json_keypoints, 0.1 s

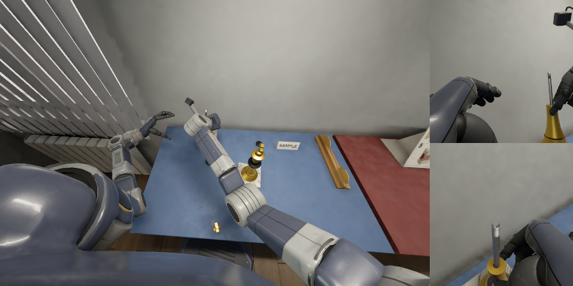R 601 202 936, 38 42 -82, 74 -67 0, 11, tips 15 29 124, 15 64 125, 7 45 62, -11 42 56, -22 42 51. L 521 370 943, 47 -76 -45, -70 -1 -71, 96, tips 15 12 123, 21 -106 124, 4 -106 125, -13 -107 122, -28 -104 102. Base. Head 16 53. Camera 105 22 1475, 57 16 -81, 27 -96 0
{"right": {"points": [554.7, 150.7, 1034.2, 589.5, 211.8, 935.8, 612.2, 191.2, 935.8], "thumb": [15.1, 28.8, 124.0], "index": [15.1, 64.1, 125.1], "middle": [6.9, 45.1, 62.4], "ring": [-10.5, 42.4, 56.0], "little": [-22.1, 42.0, 51.1]}, "left": {"points": [465.0, 461.6, 996.5, 480.4, 369.6, 901.2, 561.7, 370.7, 984.0], "thumb": [15.0, 12.0, 123.1], "index": [21.1, -105.7, 124.2], "middle": [4.0, -106.2, 125.3], "ring": [-12.5, -106.9, 121.5], "little": [-28.2, -104.4, 102.2]}, "base": [0.0, 0.0, 0.000], "head": [0.271, 0.934]}

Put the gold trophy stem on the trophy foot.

{"right": {"points": [554.4, 150.1, 1032.2, 589.6, 210.9, 933.7, 611.5, 191.0, 933.7], "thumb": [15.1, 27.8, 124.0], "index": [15.1, 65.1, 125.1], "middle": [6.9, 45.2, 62.3], "ring": [-10.5, 41.4, 56.0], "little": [-21.5, 41.5, 51.1]}, "base": [0.1, -0.1, 0.000]}
